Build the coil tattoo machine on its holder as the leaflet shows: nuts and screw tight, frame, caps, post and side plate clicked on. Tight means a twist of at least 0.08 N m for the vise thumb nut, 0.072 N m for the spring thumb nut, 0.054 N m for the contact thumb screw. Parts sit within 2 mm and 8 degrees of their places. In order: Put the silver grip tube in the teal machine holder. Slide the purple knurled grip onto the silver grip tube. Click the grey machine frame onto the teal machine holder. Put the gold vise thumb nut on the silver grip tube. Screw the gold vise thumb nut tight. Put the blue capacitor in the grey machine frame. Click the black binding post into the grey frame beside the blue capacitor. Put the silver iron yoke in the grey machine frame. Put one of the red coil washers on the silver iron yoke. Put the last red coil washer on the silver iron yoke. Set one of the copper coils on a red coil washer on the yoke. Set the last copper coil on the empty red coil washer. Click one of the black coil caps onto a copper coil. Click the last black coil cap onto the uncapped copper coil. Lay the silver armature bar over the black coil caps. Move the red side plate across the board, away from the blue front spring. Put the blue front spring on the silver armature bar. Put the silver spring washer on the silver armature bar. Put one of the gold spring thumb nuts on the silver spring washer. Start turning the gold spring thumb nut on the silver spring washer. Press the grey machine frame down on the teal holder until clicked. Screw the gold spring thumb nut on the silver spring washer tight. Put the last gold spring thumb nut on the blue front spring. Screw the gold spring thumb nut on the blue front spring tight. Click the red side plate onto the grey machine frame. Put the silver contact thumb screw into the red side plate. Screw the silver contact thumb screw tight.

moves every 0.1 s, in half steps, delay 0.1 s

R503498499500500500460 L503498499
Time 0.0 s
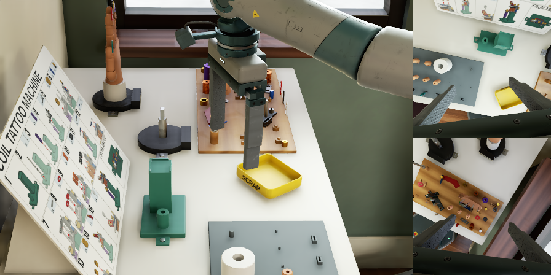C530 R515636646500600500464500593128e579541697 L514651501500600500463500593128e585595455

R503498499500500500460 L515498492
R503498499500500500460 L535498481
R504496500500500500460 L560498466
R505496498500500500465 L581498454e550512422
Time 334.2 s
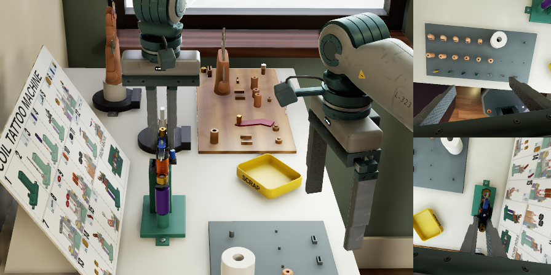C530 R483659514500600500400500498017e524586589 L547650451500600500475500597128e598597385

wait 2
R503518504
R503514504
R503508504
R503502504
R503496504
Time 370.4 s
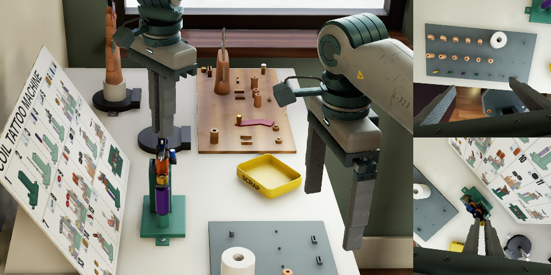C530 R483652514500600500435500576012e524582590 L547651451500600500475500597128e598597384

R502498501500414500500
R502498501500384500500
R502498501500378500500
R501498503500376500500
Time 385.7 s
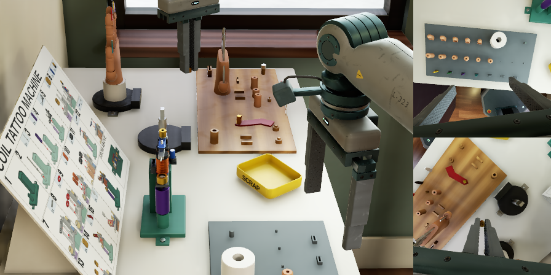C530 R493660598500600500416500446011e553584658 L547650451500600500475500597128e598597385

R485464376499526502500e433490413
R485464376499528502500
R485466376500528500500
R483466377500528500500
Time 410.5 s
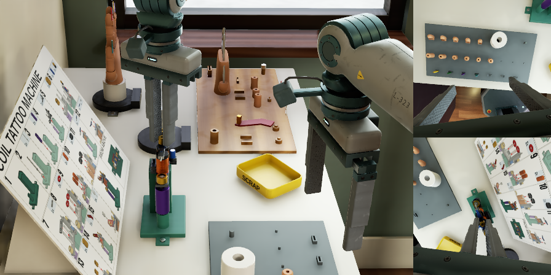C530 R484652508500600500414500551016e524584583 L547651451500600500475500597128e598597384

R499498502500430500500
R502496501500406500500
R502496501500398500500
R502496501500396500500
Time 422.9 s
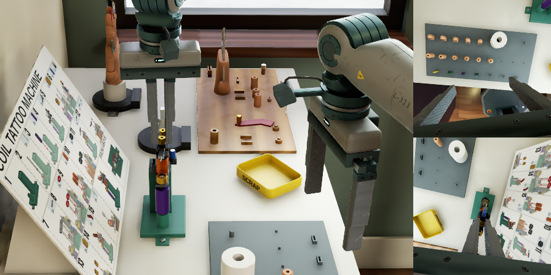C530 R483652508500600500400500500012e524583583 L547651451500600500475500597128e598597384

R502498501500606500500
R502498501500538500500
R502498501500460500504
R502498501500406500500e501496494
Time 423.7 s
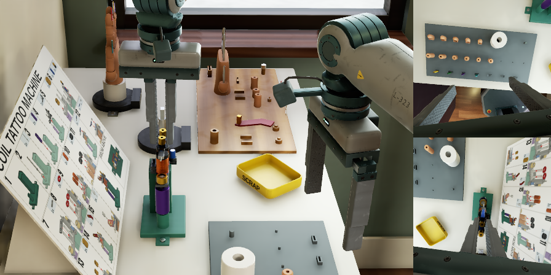C530 R483652508500600501400500496016e524583583 L547651451500600500475500597128e598596384

R500496500498394499500
R502498501498462499500
R504498502500540500494e501502494
R503498504499594502500
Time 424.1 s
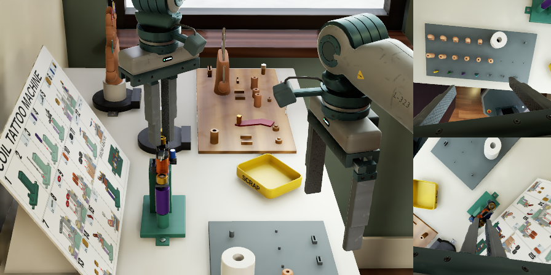C530 R483652508500600500419500441016e524583583 L547651451500600500475500597128e598596384

R501498503499614502500
R502498501500618500497e501502494
R502498501500620500500
R502498501500620500500
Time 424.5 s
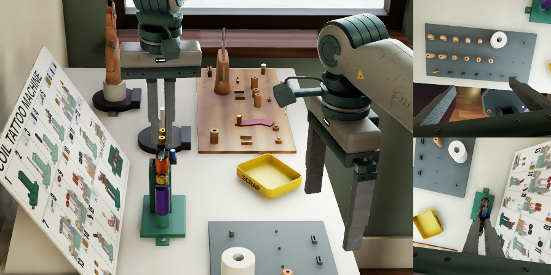C530 R483652508500600500400500500012e524583583 L547651451500600500475500597128e598596384

R502498501500606500500
R502498501500536500500
R502498501500460500505
R502498501500406500500e500492496
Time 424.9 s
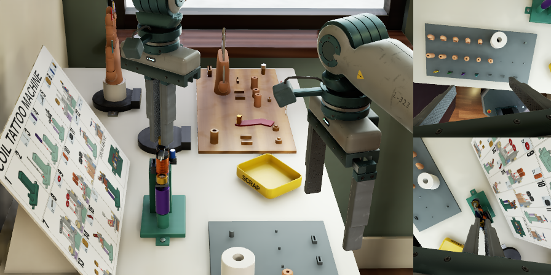C530 R483652508500600500417500556012e524584583 L547651451500600500475500597128e598597384

R504498502500386500500
R503498504500382500500
R503498504500382500500
R501498503500382500500
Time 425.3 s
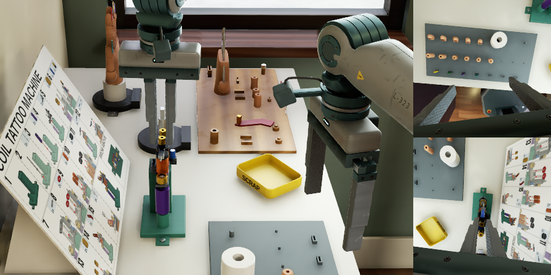C530 R483652508500600500400500496017e524583583 L547651451500600500475500597128e598597384

R502498501500394500500e501496494
R502498501500458500500
R504498502500530500493
R503498504500582500500
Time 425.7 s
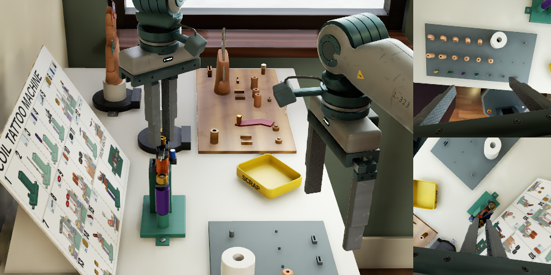C530 R483652508500600500419500441017e524582583 L547650451500600500475500597128e598597384

R503498504500600500500e502506496
R501498503500604500500
R501498503500604500500
R501498503500604500500e501502494
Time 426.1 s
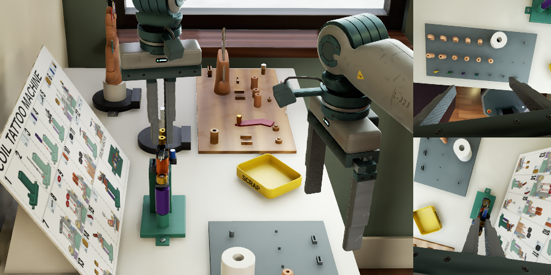C530 R483652508500600500400500491012e524583583 L547651451500600500475500597128e598597384

R502498501499598502500
R502498501499568502500
R504498502500534500500
hold
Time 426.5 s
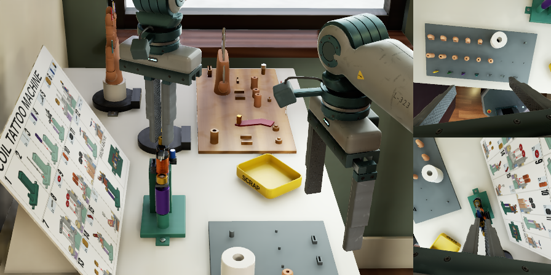C530 R483652508500600500412500547012e524583583 L547651451500600500475500597128e598597384

hold
hold
R504498502500464500504
R504498502500428500500
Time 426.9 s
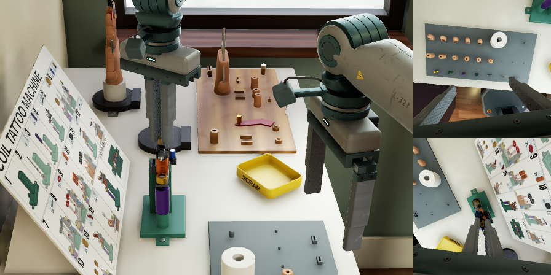C530 R483652508500600500414500551012e524584583 L547651451500600500475500597128e598597384

R504498502500404500500
R501498503500398500500
R501498503500396500500e500494496
R501498503500396500500
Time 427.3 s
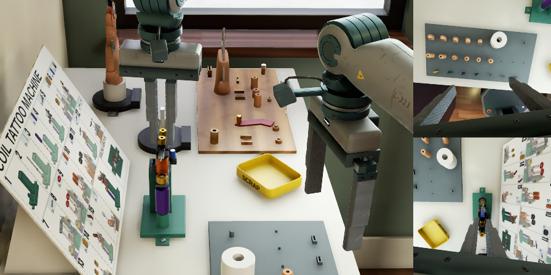C530 R483652508500600500400500504016e524584583 L547651451500600500475500597128e598597384

R501498503500396500500
R502498501500408500500
R502498501500472500500
R502498501500544500494e501498494
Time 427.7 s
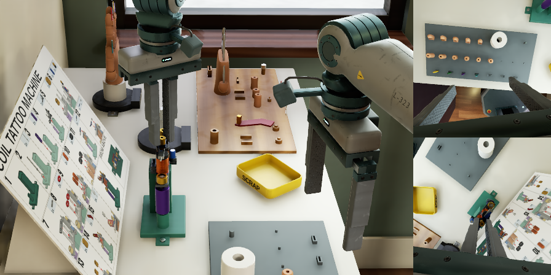C530 R483652508500600500417500444016e524583583 L547651451500600500475500597128e598597384

R503498504500596500500
R503498504500614500500
R501498503499618502497
R501498503499620502500
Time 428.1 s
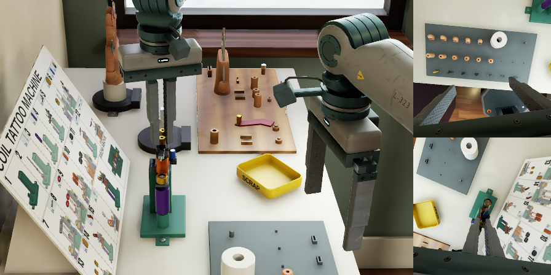C530 R483652508500600500402500482012e524583583 L547651451500600500475500597128e598597384

R502498501500620500500e503504495
R502498501500606500500
R502498501500536500500
R504498502500460500504
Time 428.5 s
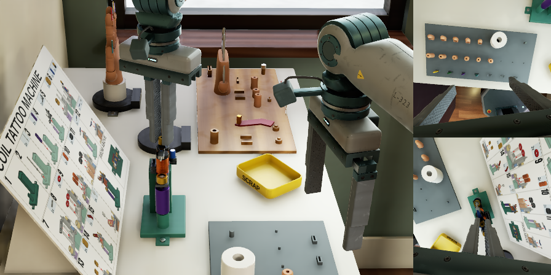C530 R483652508500600500414500551012e524584583 L547650451500600500475500597128e598597384

R504498502500406500500
R504498502500386500500
R501498503500382500500e500494496
R501498503500382500500
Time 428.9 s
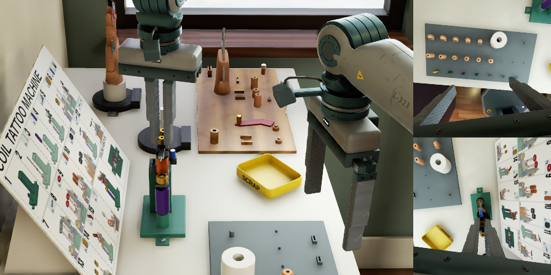C530 R483652508500600500401500514012e524584583 L547651451500600500475500597128e598597384

R501498503500382500500
R504498502500394500500
R504498502500462500500
R504498502500540500494e501500494
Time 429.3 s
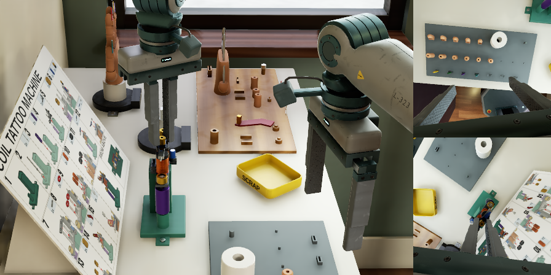C530 R483652508500600500416500446016e524583583 L547651451500600500475500597128e598597384

R502498501500594500500
R502498501500614500497
R502498501500618500500e502508492
R502498501500618500500
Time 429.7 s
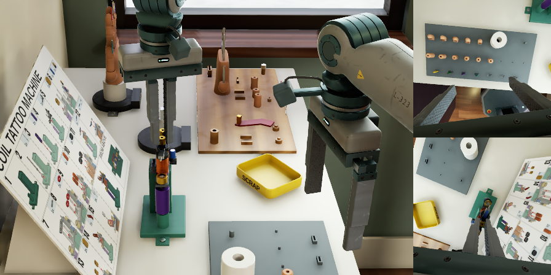C530 R483652508500600500402500482012e524583583 L547651451500600500475500597128e598597384

R502498501500618500500e502502496
R502498501500606500500
R502498501500538500500
R502498501500460500504
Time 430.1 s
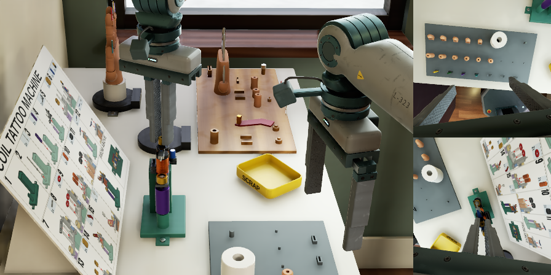C530 R483652508500600501414500551012e524583583 L547651451500600500475500597128e598597384

R502498501499406502500
R502498501497386501500
R503498504500382500500e500496496
R503498504500382500500
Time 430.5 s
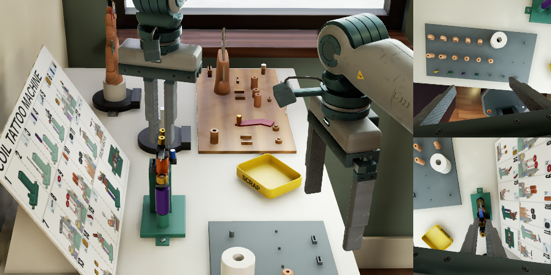C530 R483652507500600500401500514016e524584583 L547651451500600500475500597128e598597384

R501498503500382500500
R502498501500394500500e501496494
R502498501500458500500
R504498502500530500494
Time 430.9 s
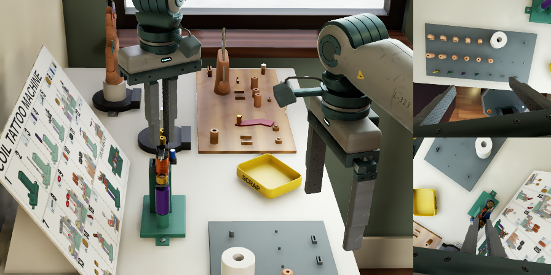C530 R483652508500600500416500446016e524583583 L547651451500600500475500597128e598597384

R503498504500582500500
R503498504500600500500e500502496
R501498503500604500500
R501498503500604500500
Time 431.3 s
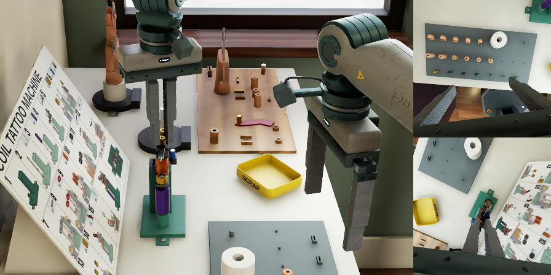C530 R483652508500600500403500475012e524583583 L547651451500600500475500597128e598596384

R501498503500604500497
R501498503500598500500
R503498504500568500500
R503498504500534500500
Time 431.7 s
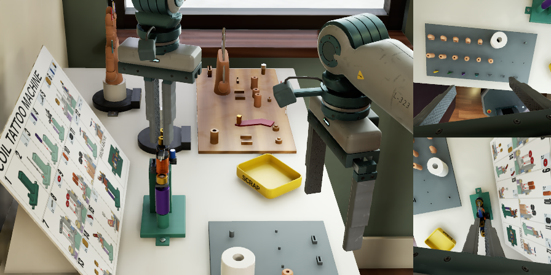C530 R483652508500600500407500538012e524584583 L547651451500600500475500597128e598597384

hold
hold
hold
R504498502500464500504e500496491
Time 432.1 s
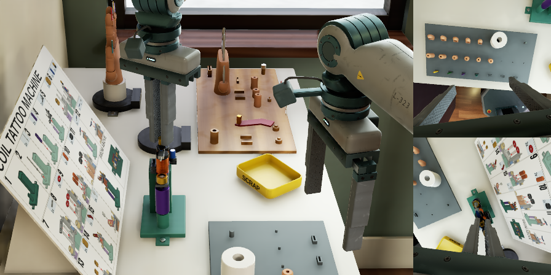C530 R483652508500600500414500551012e524584583 L547651451500600500475500597128e598597384

R504498502500428500500
R504498502500404500500
R502498501499398502500
R502498501499396502500e498490495
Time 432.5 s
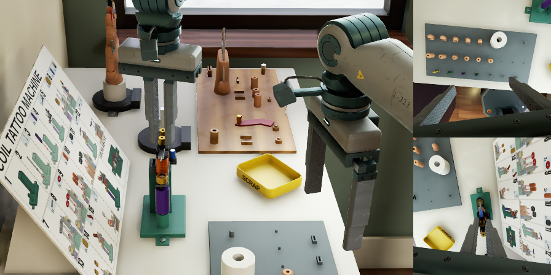C530 R483652508500600500402500519016e524584583 L547651451500600500475500597128e598596384

R501498503500396500500
R501496503500396500500
R502498501500408500500
R502498501500472500500
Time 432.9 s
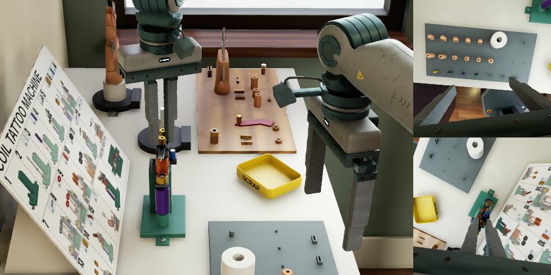C530 R483652508500600500410500457016e524582583 L547651451500600500475500597128e598597384

R502498501500544500494
R504498502500596500500e501504494
R502498501499614502497
R502498501500618500500
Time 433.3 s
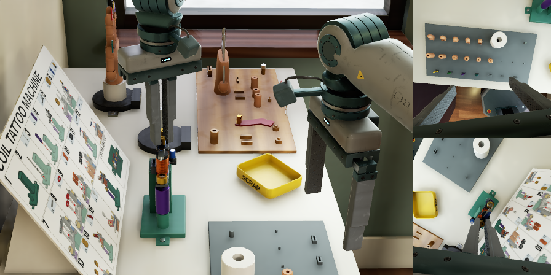C530 R483652508500600500407500464012e524583583 L547651451500600500475500597128e598597384

R501498503500618500500
R502498501500620500500e502508492
R502498501499606502500
R502498501500538500500
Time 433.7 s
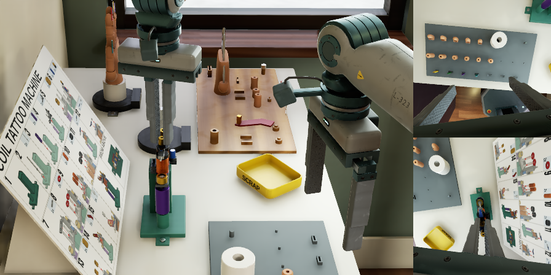C530 R483652508500600500407500536012e524584583 L547651451500600500475500597128e598597384

R502498501500460500505
R502498501500406500500e500494496
R502498501500386500500
R503498504500382500500
